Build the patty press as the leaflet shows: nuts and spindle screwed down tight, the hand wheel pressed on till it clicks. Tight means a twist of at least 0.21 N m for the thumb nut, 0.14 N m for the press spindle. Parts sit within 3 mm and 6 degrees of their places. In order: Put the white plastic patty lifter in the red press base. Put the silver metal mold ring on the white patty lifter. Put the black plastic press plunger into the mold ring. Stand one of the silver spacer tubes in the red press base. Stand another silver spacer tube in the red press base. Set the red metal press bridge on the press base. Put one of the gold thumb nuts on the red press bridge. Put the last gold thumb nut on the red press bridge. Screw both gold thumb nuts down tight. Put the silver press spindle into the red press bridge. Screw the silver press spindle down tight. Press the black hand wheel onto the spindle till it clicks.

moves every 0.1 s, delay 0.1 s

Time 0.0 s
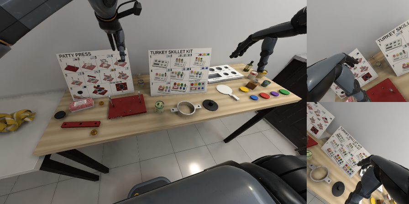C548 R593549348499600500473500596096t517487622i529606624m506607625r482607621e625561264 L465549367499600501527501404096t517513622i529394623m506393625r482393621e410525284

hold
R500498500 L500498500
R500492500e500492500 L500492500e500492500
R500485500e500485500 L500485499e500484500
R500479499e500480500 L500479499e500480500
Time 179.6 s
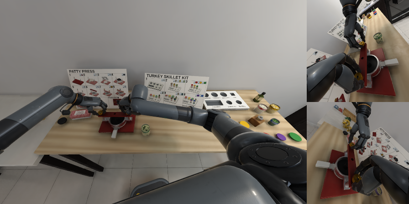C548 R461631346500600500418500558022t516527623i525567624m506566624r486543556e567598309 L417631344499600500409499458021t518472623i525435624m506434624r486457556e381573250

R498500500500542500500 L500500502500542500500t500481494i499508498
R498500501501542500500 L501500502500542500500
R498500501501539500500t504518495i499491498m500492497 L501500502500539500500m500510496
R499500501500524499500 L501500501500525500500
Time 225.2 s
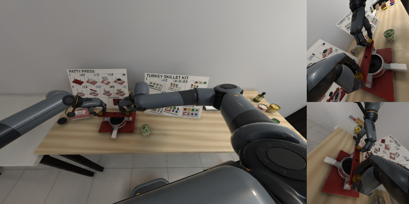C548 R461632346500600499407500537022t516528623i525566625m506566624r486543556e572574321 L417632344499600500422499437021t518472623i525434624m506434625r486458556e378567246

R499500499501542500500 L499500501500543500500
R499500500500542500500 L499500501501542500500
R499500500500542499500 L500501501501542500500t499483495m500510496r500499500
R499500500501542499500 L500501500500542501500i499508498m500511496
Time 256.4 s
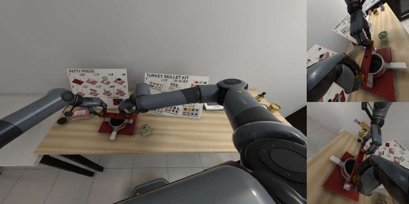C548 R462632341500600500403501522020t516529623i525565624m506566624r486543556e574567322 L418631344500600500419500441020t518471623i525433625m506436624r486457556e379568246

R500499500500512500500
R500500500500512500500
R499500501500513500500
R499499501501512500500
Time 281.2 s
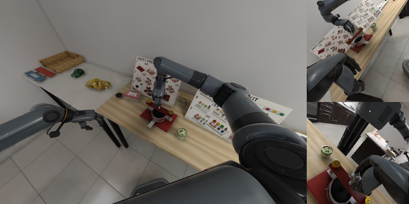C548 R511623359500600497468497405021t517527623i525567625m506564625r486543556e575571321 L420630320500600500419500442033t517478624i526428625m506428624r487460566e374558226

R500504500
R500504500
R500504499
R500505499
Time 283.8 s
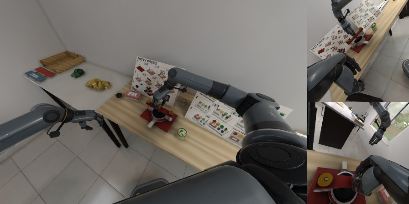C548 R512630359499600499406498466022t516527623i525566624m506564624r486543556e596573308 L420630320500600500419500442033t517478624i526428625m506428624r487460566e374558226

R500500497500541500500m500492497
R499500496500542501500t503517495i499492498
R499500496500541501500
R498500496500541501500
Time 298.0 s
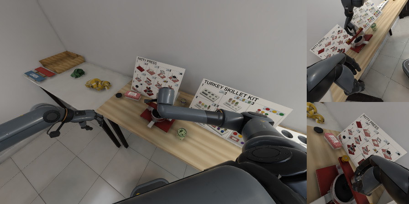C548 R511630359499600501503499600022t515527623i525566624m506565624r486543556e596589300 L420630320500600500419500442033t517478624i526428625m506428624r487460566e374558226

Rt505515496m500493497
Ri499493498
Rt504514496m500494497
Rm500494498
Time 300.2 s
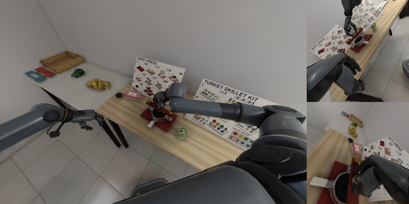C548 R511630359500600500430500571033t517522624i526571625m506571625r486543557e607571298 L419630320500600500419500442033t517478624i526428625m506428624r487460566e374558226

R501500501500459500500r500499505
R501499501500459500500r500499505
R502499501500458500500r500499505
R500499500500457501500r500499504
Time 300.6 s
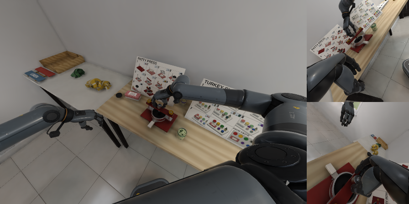C548 R511630359500600500403500525033t517522624i526571625m506571624r487541563e606565302 L420630320500600500419500442033t517478624i526428625m506428624r487460566e374558226

R500499500499458500500
R500499501499458500500
R500500501500457500500
R500500500500457499500
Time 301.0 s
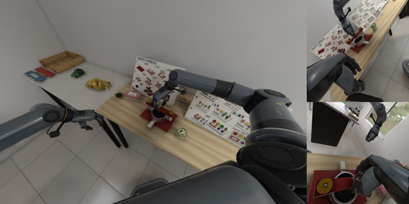C548 R511630359499600500407499463033t517522624i526571625m506571624r487540567e596569310 L420630320500600500419500442033t517478624i526428625m506428624r487460566e374558226

R500500500500458499500
R500499501500458499500
R500499500500461499500e467496516
R500499500500475499500
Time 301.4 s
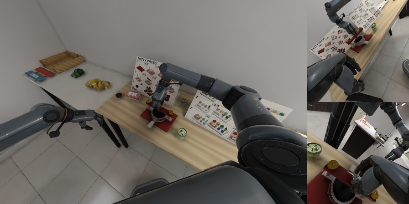C548 R511630359499600500454499411033t517522624i526571625m506571624r487540567e578571320 L420630320500600500419500442033t517478624i526428625m506428624r487460566e374558226

R501500500
hold
hold
hold
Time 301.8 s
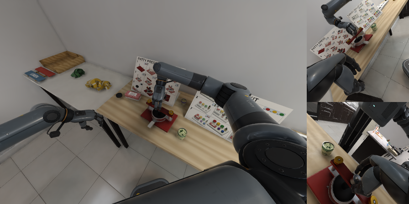C548 R511630359500600500467499405033t517522624i526571625m506571624r487540567e576571321 L420630320500600500419500442033t517478624i526428625m506428624r487460566e374558226

hold
Rt500505500i499495500m500495500
hold
Rt500505500i499494500m500495500
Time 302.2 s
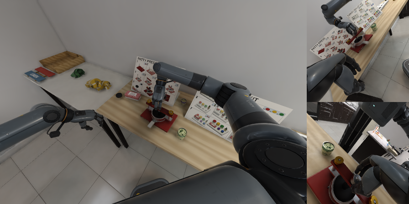C548 R512630359500600500467500406031t517523624i526570625m506570624r487540567e576571321 L420630320500600500419500442033t517478624i526428625m506428624r487460566e374558226

Rt500502500i500499500m500499500
Rt501513497i500494498m500495498r500500498
Rt503524492i499489496m500491496r500500497
Rt503526491i499488496m500490495
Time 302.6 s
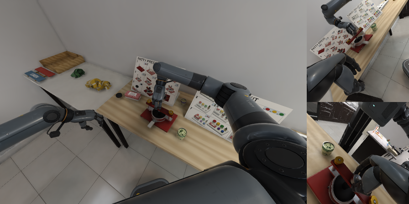C548 R511630359500600500467500406024t517526624i525566625m506566624r487540566e576571321 L420630320500600500419500442033t517478624i526428625m506428624r487460566e374558226

Ri499487496m500489496r500500497
R500499499500503500500t503523493m500490497r500500497
R500499498500517500500t503522493
R500500498500533500500t503521493i499488497m500491497r500500497
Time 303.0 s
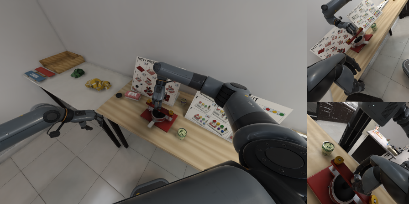C548 R512630359500600500466499406021t516528623i525566624m506565624r487540562e576571321 L420630320500600500419500442033t517478624i526428625m506428624r487460566e374558226

R500500498500540501500t502520494i499490497m500492497
R500500498500541501500t502518495i499491498m500493498r500501497e535498481
R499500498500542500500t503517495m500494498
R499500498500542500500t503516496i499492498m500494498r500501498
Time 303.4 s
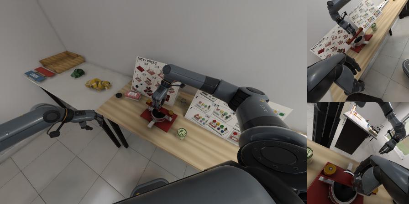C548 R511630359500600500417500445022t516527623i525566624m506565624r487541559e593570312 L419630320500600500419500442033t517478624i526428625m506428624r487460566e374558226

R499500498500541501500t503515496i499493498m500495498r500501498e530489479
R499500499500541501500t503514496
R500501499500542501500r500501499
R499501498500542501500
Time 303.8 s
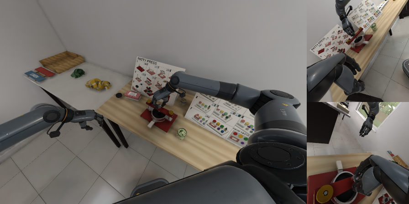C548 R511630359500600500400500496022t516527623i525565625m506565624r487542557e602567306 L420630320500600500419500442033t517478624i526428625m506428624r487460566e374558226

R499500498500541501500t503515496m500494498
R498500498500541501500t503517496i499491498
R498500499500542501500t504518495m500493497
R498500499501542500500
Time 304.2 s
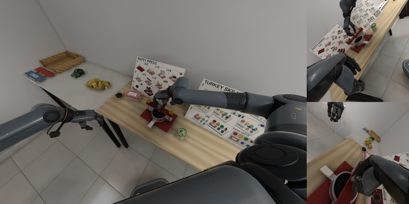C548 R511630359500600500422500562022t515527623i525565625m506565624r486543556e608569298 L420630320500600500419500442033t517478624i526428625m506428624r487460566e374558226

R498500499501541500500
R498499500501542500500t504516496m500493498
R498499500500542500500
R499499500500539500500
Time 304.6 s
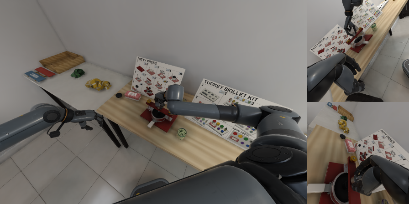C548 R511630359499600500474500597022t516527623i525566625m506565624r486543556e601583299 L420630320500600500419500442033t517478624i526428625m506428624r487460566e374558226

R499499500501524499500
R498499500501509499500t503515496i499492498m500495498
Rt503514497i499493498
R499499500
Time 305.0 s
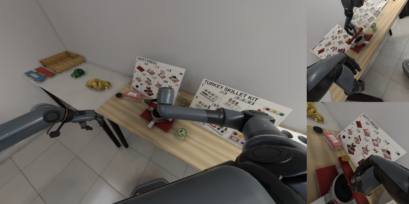C548 R511630359500600501503499600022t516527623i525566625m506565624r486543556e596587301 L420630320500600500419500442033t517478624i526428625m506428624r487460566e374558226

hold
Rt503513497
Rm500495498
Rt503512497i499494498m500496498
Rt503510498i500495499m500497499
Rt501504499i500498499m500499499
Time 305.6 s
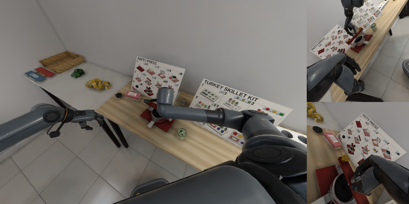C548 R511630359500600501503499600023t516526624i525567625m506566624r486543556e596587301 L419630320500600500419500442033t517478624i526428625m506428624r487460566e374558226

Rt500499500i500501500m500501500
Rt500499500i500501500
R499500500500498500500t500498500i500502500m500502500
R500500500500484500500t500498500i500502500m500502500
R500500499500468500500t500496500i500505500m500504500r500500501e523476493
R501500499500460500500t501497500r500499505
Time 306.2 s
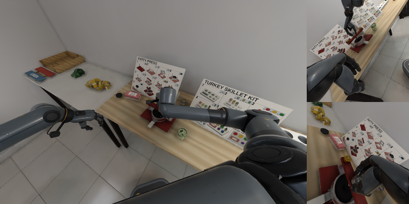C548 R511630359500600501487499599028t516524624i525569625m506569624r486543556e599585300 L420630320500600500419500442033t517478624i526428625m506428624r487460566e374558226

R502500499500458500500t501499500i500502500
R501500499500458500500r500499505
R500500500500458500500r500499505
R501500500500459500500r500499505
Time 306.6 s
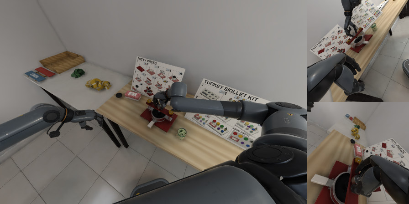C548 R511630359500600500431500572033t517522624i526572625m506571624r487541562e607573298 L419630320500600500419500442033t517478624i526428625m506428624r487460566e374558226

R502500501500459500500
R502499501499459500500
R501499501499458500500r500500501
R499499500500458501500
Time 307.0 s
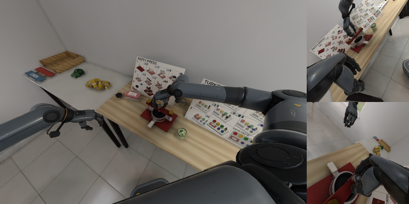C548 R512630359501600500401500510033t517522624i526572625m506571624r487540566e604564305 L420630320500600500419500442033t517478624i526428625m506428624r487460566e374558226

R499499500500458501500
R500499500499458500500
R500499500499458499500
R500499500499458499500
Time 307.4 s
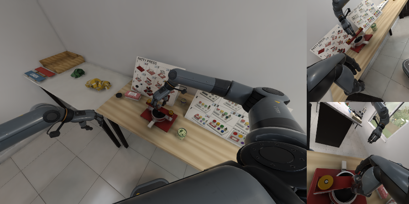C548 R512630359499600500414499450033t517522624i526572625m506571624r487540567e593569313 L420630320500600500419500442033t517478624i526428625m506428624r487460566e374558226

R500499500500457499500
R500500500500458499500e464500519
R500500500500460499500
R500499500499474499500
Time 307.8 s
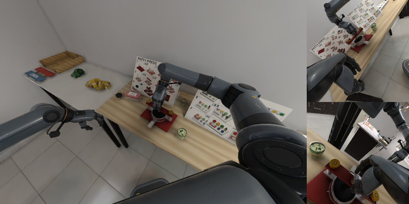C548 R512630359499600500453500412033t517522624i526572625m506571624r487540567e582570319 L420630320500600500419500442033t517478624i526428625m506428624r487460566e374558226

R500499500499490499500
R501500500
hold
hold
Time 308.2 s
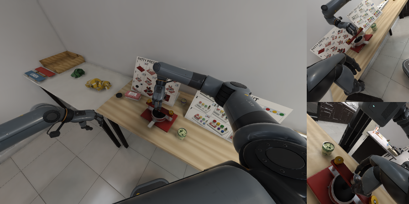C548 R512630359500600499467499405033t517522624i526572625m506571624r487540567e576570321 L420630320500600500419500442033t517478624i526428625m506428624r487460566e374558226

hold
Rt500505500i499494500m500495500
hold
Rt500505500i499494500m500495500
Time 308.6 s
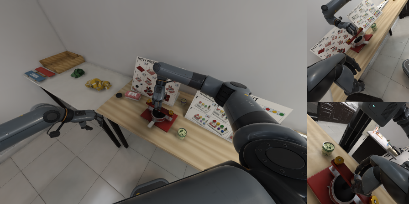C548 R512630359500600499467499405028t517524624i525569625m506569624r487540567e576570321 L420630320500600500419500442033t517478624i526428625m506428624r487460566e374558226

Rt500501500i500499500m500501500
Rt501511497i500494498m500497498r500500499
Rt502521494i499490497m500492497r500500497
Rt503524492i499488496m500490496
Rr500500497
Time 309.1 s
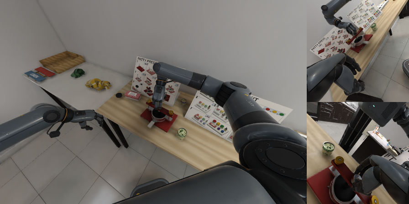C548 R512630359500600499467499405022t517528623i525566625m506566624r487541564e575570321 L420630320500600500419500442033t517478624i526428625m506428624r487460566e374558226

Ri499487496m500490497r500500497
Rr500500497
R500499499500509500500t502521493m500491497r500500497
R500499499501526500500t502520494i499489497m500492497r500500497
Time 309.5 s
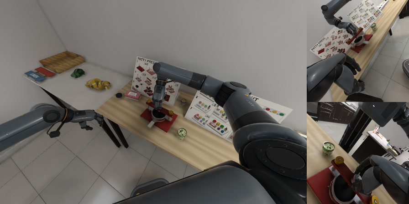C548 R512630359500600499462499407021t517527623i525565624m506565624r487541561e577570321 L420630320500600500419500442033t517478624i526428625m506428624r487460566e374558226

R500500499501538501500t502519494e533498486
R500500499500541501500t502518495i499490497m500493498r500501498
R499500499500541501500t502517495r500501498
R499500499500541500500i499491498m500494498
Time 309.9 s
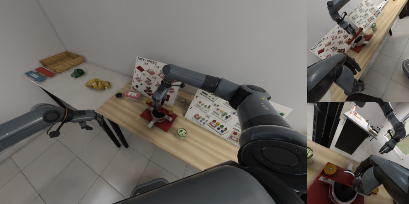C548 R511630359500600500421500438022t516527623i525565625m506566624r487541558e587569316 L419630320500600500419500442033t517478624i526428625m506428624r487460566e373558226

R499500499500541500500t503516496r500501499
R499500499500542501500e528485480
R499500499500541501500i499492498r500501499
R500501500500540500500t502515496m500495498
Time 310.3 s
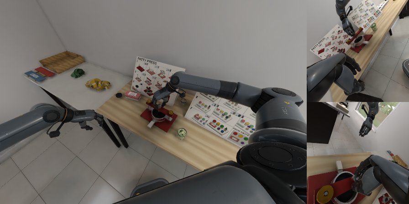C548 R511630359500600500400500505022t516527623i525565625m506565624r486542557e603563305 L419630320500600500419500442033t517478624i526428625m506428624r487460566e374558226

R499501499500540500500i499493498e514502484
R499500499500540501500t502514497e511516483
R499500499501541501500
R499500500501542500500
